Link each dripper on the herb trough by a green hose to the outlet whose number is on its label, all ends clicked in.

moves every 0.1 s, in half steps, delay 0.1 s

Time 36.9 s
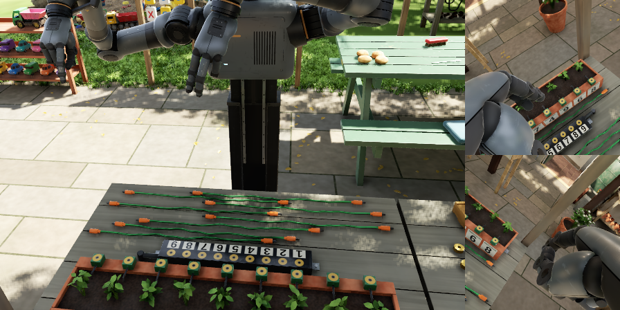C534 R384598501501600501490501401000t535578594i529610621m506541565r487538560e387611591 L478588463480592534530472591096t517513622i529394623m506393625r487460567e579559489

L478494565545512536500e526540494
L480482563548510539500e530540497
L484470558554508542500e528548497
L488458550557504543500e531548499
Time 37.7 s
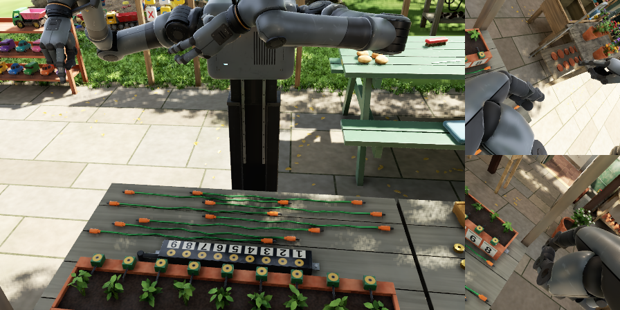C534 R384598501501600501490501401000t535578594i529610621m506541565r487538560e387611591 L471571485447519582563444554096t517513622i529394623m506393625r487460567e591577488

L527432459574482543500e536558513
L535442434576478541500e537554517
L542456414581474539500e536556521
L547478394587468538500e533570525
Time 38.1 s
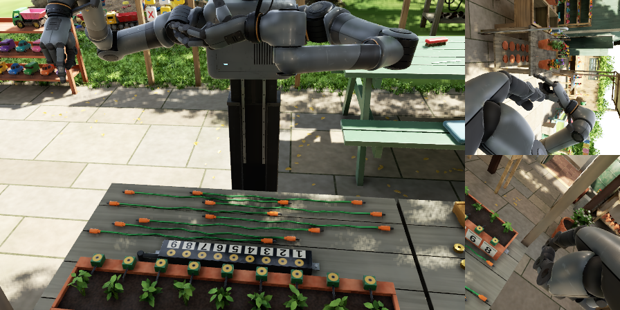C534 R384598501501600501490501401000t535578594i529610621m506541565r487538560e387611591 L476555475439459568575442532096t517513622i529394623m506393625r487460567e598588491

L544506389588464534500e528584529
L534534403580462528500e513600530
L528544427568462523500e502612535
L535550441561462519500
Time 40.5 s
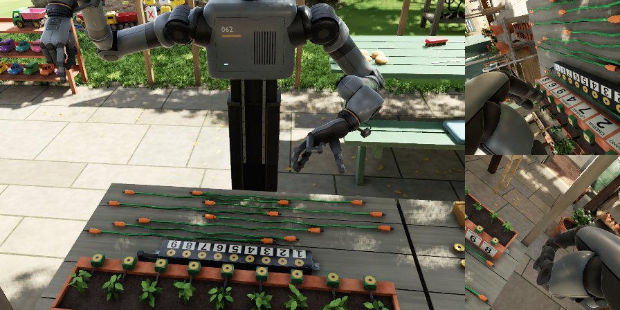C534 R384598501500600501490501401000t535578594i529610621m506541565r487538560e387611591 L549656461473552419591487461096t517513622i529394623m506393625r487460567e613645569

L503516540523502508500e513486515
L503512532519502505500e509488513
L501508523514502503500e506492508
L501506515510502502500
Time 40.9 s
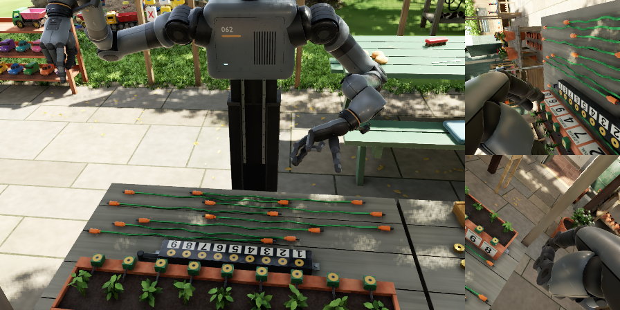C534 R384598501500600501490501401000t535578594i529610621m506541565r487538560e387611591 L550659470469563429591498458096t517513622i529394623m506393625r487460567e615642573

L500504508
L501500502
hold
hold
hold
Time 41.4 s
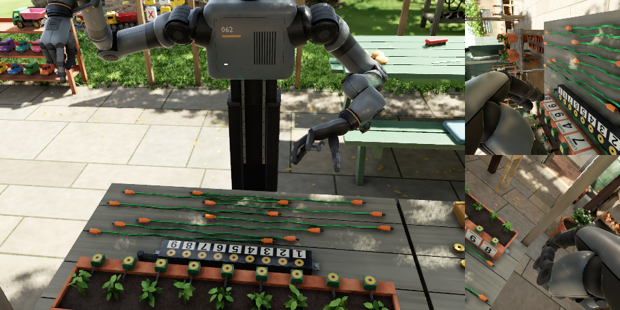C534 R384598501500600501490501401000t535578594i529610621m506541565r487538560e387611591 L550660471468564431591500458096t517513622i529394623m506393625r487460567e616641574

R501542486 L500508500t500495501i500504501m500505500
R501584469498500500500 L500516500t500490502i499510501m500511500
R504610460496502501500 L500520498t500486502i499511501m500512500
R503618455 L499522498t500488501i499512500m500512500
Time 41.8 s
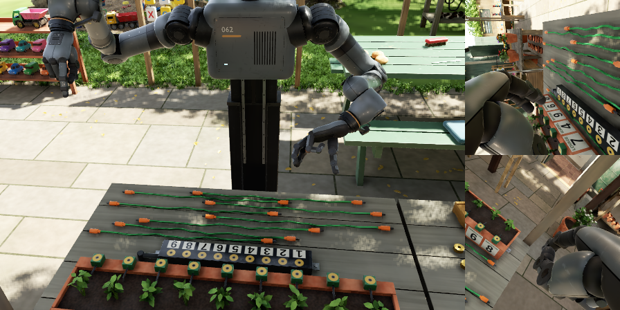C534 R384610497501600500490500401000t535578594i529610621m506541565r487538560e388614592 L550662471468564431591500458089t517507623i528402625m506401625r487460567e616641574

R505622456496500501500 L498522500i499511500m500512500
R505622456496500501500 L500522502i499511500m500512500
R505622456496502501500e515522508 L502522500t500497498i499511500m500512500
R505622456496502501500 L500522500t500492499i499511500m500512500
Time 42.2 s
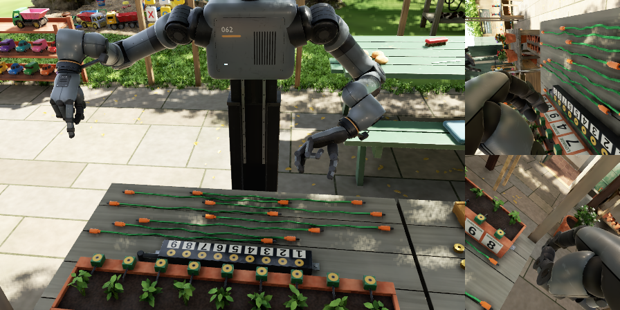C534 R385636488500600498489498401000t535578594i529610621m506541565r487538560e393621596 L550667471468564431591500458064t517497624i527416625m506416625r487460567e615642575

R503622455496502501500 L500522500t500490500i499512500m500512500
R503624453494502501500 L500522500t500488500i500505500m500505500
R503622453 L500522500t500489500i500505500m500505500
R505622456496500501500 L500522500t500490500
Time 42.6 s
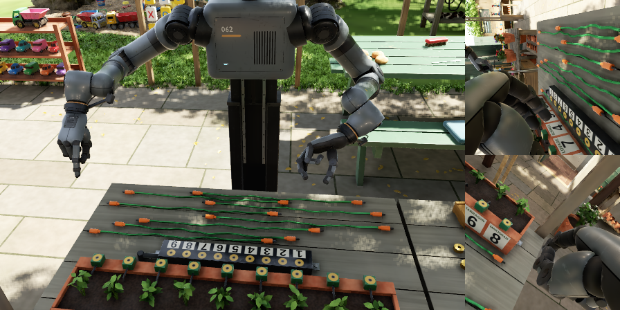C534 R386662478500600495488495401000t535578594i529610621m506541565r487538560e395627594 L550672471468564431591500458041t517485624i526427625m506427625r487460567e614642575

R505622456496500501500 L500522500t500491499i499508499m500507499r500500499
R503620455496502501500 L500522500t499500500i500501500m500501500r500499500
R502610451496502501500 L500522500t500498500i500501500m500501500
R498596448494502501500 L500522500t500500501i500497500m500498500r500500501
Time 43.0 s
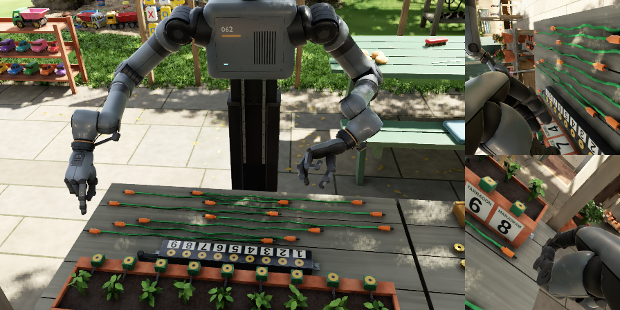C534 R387687469499600493487493401000t535578594i529610621m506541565r487538560e400636586 L550676471468564431591500458029t517477623i525432625m506432624r487460566e613643576

R496576448 L502520500t500499500
R495556452496502501500 L500516500500500502500i500499500
R495534462 L500512500m500499500
R496520474 L500508500
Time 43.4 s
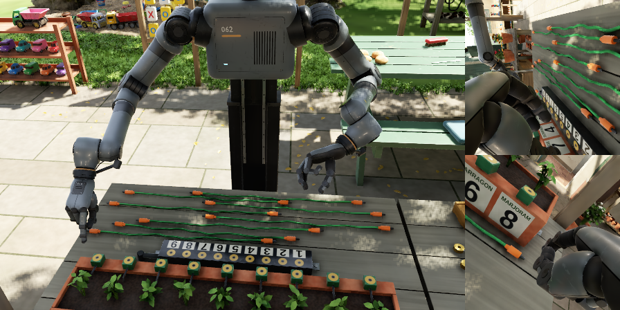C534 R387702458499600491486490401000t535578594i529610621m506541565r487538560e405643575 L550680471467564431591500458030t517476624i526430625m506431624r487460567e612644576

R497508487498500501500 L500504502
hold
R500500502
hold
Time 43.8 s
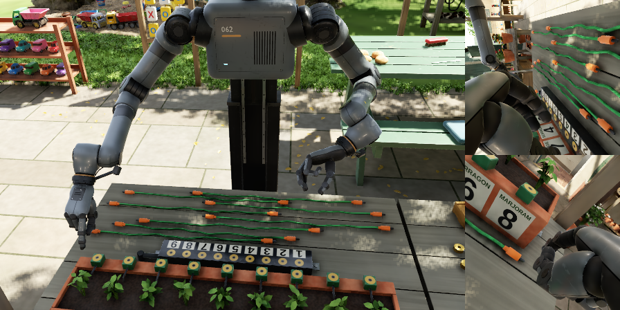C534 R386704456499599489486489401000t535578594i529610621m506541565r487538560e406645571 L550681471467564430591500458030t517477624i526430625m506430624r487460567e612644576

R504502499
R523516491
R544530482
R557540477
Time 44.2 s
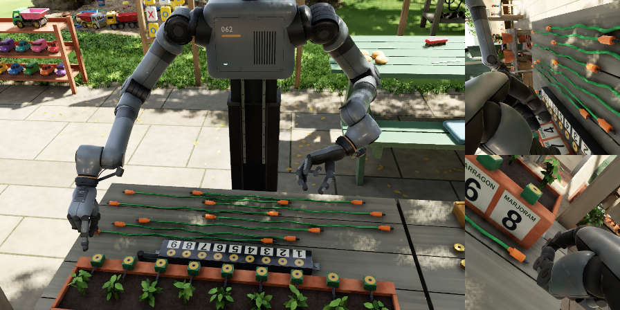C534 R389706455499599489486489402000t535578594i529610621m506541565r487538560e407646571 L550681471467564430591500458030t517477624i526430625m506430624r487460567e612644576

R558544475
R546544480
R532542487
R518536494 L500500500
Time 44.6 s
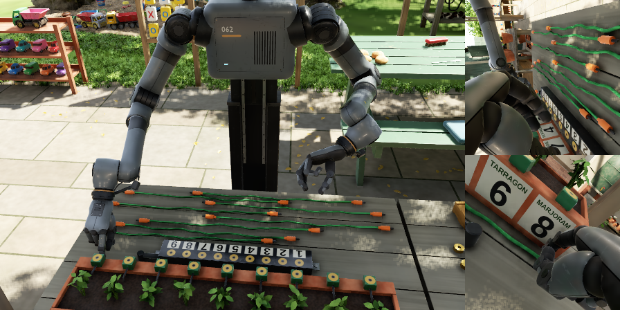C534 R400715450498599489487489401000t535578594i529610621m506541565r487538560e415651566 L550681471467564430591500458030t517477624i526430625m506430624r487460567e612644576

R506528499
R501518504
R499514514
R496514526
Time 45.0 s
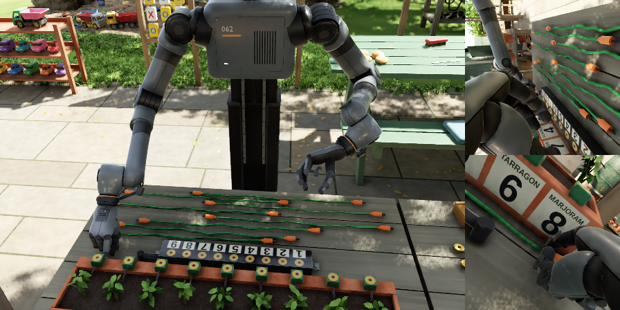C534 R402719450498599488486488402000t535578594i530613620m506541565r487538560e418653565 L550681471467564430591500458030t517477624i526430625m506430624r487460567e612644576

R493510535
R488500542i499493503
R484488541i499491503
R477468527i499491503
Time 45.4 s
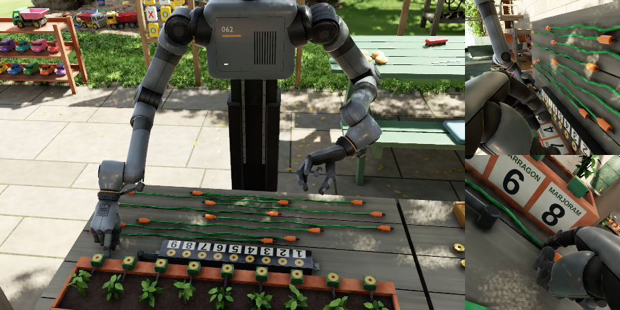C534 R401719457498599488487488402000t535578594i530613619m506541565r487538560e417653571 L550681471467564430591500458030t517477624i526430625m506430624r487460567e612644576

R473450510i499494502
R472440495i500501500
R474440489502500500500i500503499
R478452488
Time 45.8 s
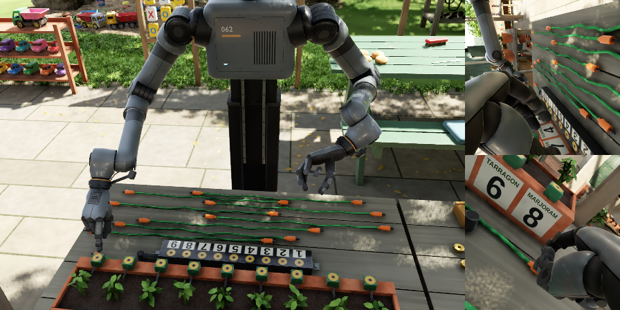C534 R395709459498599489486489402000t535578594i529608622m506541565r487538560e411649575 L550681471467564430591500458030t517477624i526430625m506430624r487460567e612644576

R485468492
Ri500501500
R498496500
hold
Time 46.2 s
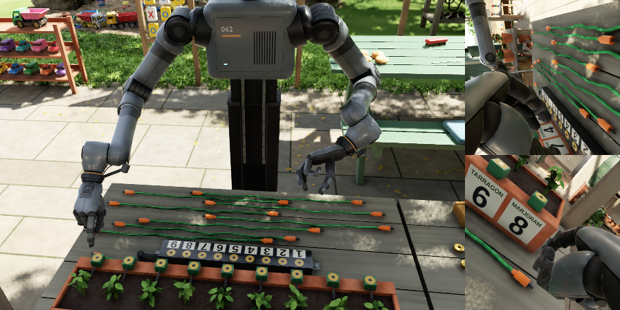C534 R392703457498599490486489401000t535578594i530610621m506541565r487538560e408646574 L550681471467564430591500458030t517477624i526430625m506430624r487460567e612644576

hold
Rt500498502
Rt499484516i500499501m500500502
Rt494457529i500497502m500501505r500501502
Rt487431527i500496502m500501506r500501504
Rt485430513i500496502m500502507r500502506
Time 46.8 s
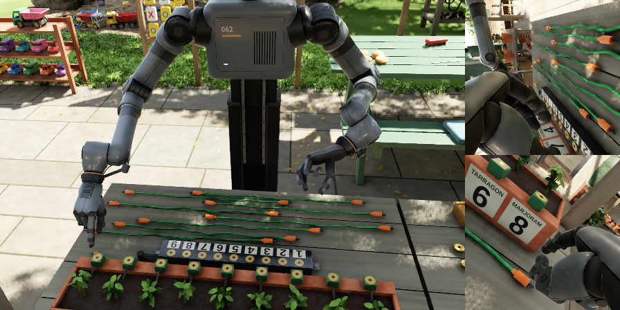C534 R392703457498599490486489401000t534562610i529609622m506541567r487538560e408646574 L550681471467564430591500458030t517477624i526430625m506430624r487460567e612644576

Rt487448499m500502505
Rm500502504r500501503
hold
hold
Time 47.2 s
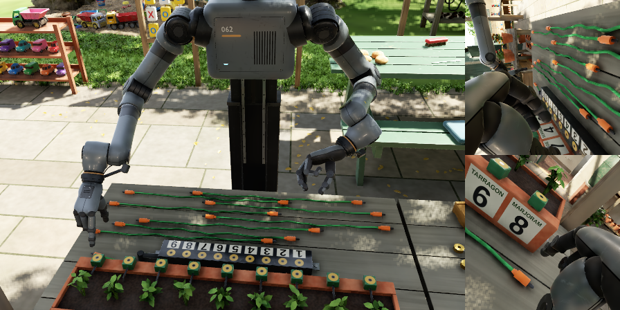C534 R392703457498599490486489401067t518491623i529606623m506543574r487540566e408646574 L550681471467564430591500458030t517477624i526430625m506430624r487460567e612644576

hold
R498500500500504500500t499511502i499492501
R498500500502508499500t500516501i499486501
R498500500502510499500t500518496i499485499
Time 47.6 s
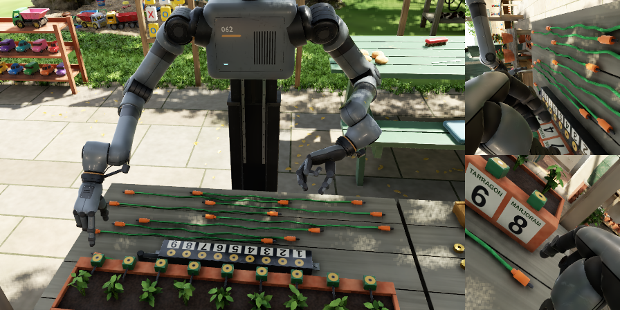C534 R392704457498599490485490402062t517493623i528600625m506544575r487540566e408647574 L550681471467564430591500458030t517477624i526430625m506430624r487460567e612644576

R499500498502510499500t500514490i499487493
R500502498504510499500t500513486i499487486
R499500498504510499500t500511489i499489487
R499500498502510499500t500510494i499490492
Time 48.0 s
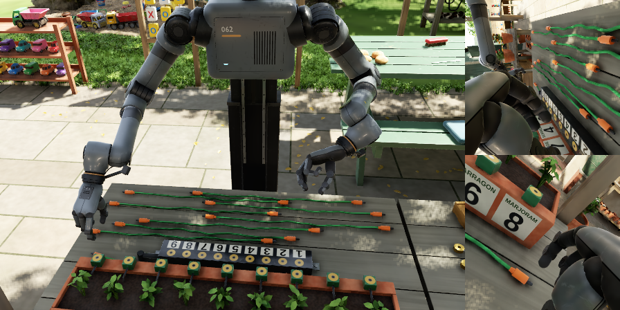C534 R392704457499600493477493403032t517513612i527580614m506544575r487540566e410648572 L550681471467564430591500458030t517477624i526430625m506430624r487460567e612644576

R498500500502510500500t500509498i499490497
R500502500502510500500t500505499i499494499
R499502498502512499500i499494499
R499502498504512499500
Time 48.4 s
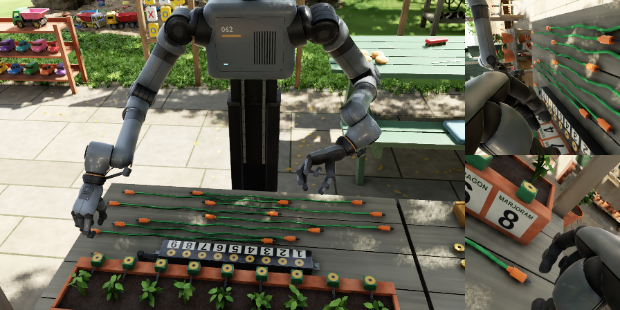C534 R392704457499600494470494405017t517523608i526570609m506544575r487540566e412650571 L550681471467564430591500458030t517477624i526430625m506430624r487460567e612644576

R499502498504510499500t500501500
R498500500502510499500t500502500
R498500500502510499500t500503500i500499500
R500500498502510499500t500500499i500498499
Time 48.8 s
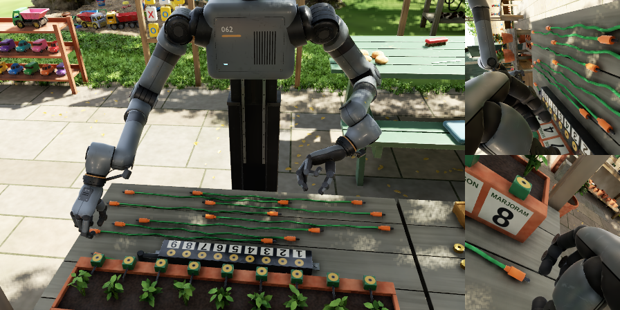C534 R391704457499600497462497408014t518525608i526567609m506544575r487540566e414651569 L550681471467564430591500458030t517477624i526430625m506430624r487460567e612644576

R500500498504510501500t500505498i499493497m500500498r500501498 L500502500
R498502500504510501500t500501500i500499500m500501500r500501500
R498502500502508499500t500505499i500497499m500500498r500500499
R498500500500506498500t500499501i501504502m500500501r500500501
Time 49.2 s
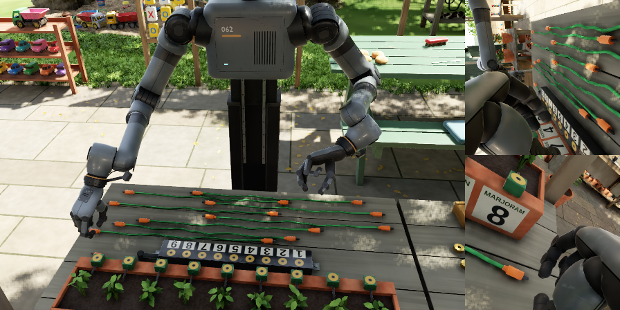C534 R391704456499600500455499410009t518528607i525563607m506544574r487541566e416652567 L550682471467564430591500458030t517477624i526430625m506430624r487460567e612644576

R500500500500504500500
R500500500r500500501
hold
hold
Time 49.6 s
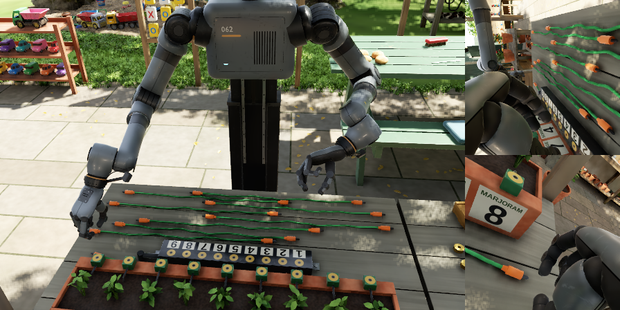C534 R391704456500600500453500412011t518527607i526566609m506544575r487541566e416652567 L550682471467564430591500458030t517477624i526430625m506430624r487460567e612644576

R503522480
R508544461500502500500
R511554455
R510554461
